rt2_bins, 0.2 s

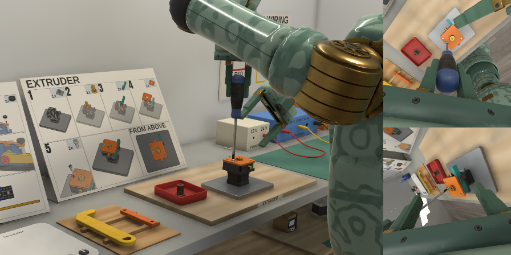R 501 -143 148, 15 75 -65, -27 -60 -76, 90. L 484 -48 253, 1 -1 -100, -84 -54 0, 29. Base. Camera -304 951 450, 66 -71 -22, -73 -69 4

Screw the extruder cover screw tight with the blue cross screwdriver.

0 128 128 128 128 128 128 47 128 128 128 129 128 50 255 128 128 128
